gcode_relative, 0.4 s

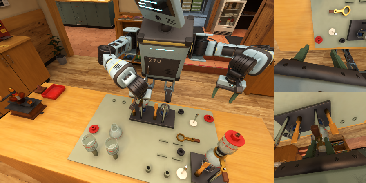R 475 -69 196, -51 0 -86, 0 -100 0, 28. L 421 352 240, 0 0 -100, -26 -96 0, 73. Base. Camera 1006 38 750, -71 -18 -68, -24 97 -1

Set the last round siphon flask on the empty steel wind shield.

T1 G91 G1 X3.1 Y-2.8 Z26.0 A0.1 B-0.5 C-0.7 S27.8
